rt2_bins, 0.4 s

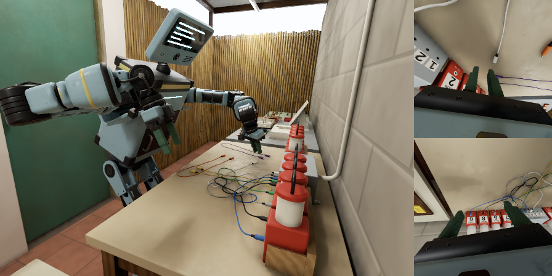R 394 -394 229, 40 11 -91, -25 97 0, 90. L 567 132 91, 25 35 -90, -81 58 0, 21. Base. Camera 727 -930 413, -37 90 -25, 92 39 3

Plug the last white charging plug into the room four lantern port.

0 128 128 128 128 128 128 46 112 147 106 128 128 142 207 128 128 128
